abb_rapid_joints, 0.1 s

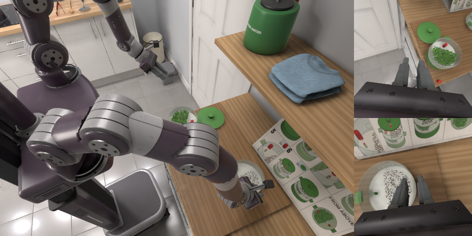R joints 37 64 35 64 133 26 20, 531 -448 73, 63 -7 -77, -12 -99 -1, 24. L joints 14 16 56 99 121 35 13, 455 173 220, 52 -37 -77, -58 -81 0, 21. Torso joints 919. Base. Camera 198 -515 838, 25 55 -80, 88 -47 -5
T_ROB_R: MoveAbsJ [36.7,63.9,34.7,64.2,132.7,26.2,20.4], vmax, fine, tool0;
T_ROB_R: g_MoveTo 23.6;
T_ROB_L: MoveAbsJ [13.9,15.7,55.7,99.2,120.6,34.6,12.7], vmax, fine, tool0;
T_ROB_L: g_MoveTo 21.4;
Set_torso [919.5];
Set_base [0.0,0.0,0.0];

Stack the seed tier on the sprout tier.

T_ROB_R: MoveAbsJ [36.2,67.4,33.9,61.0,133.2,26.0,20.4], vmax, fine, tool0;
T_ROB_L: MoveAbsJ [14.0,15.7,55.6,99.2,120.4,34.6,12.7], vmax, fine, tool0;
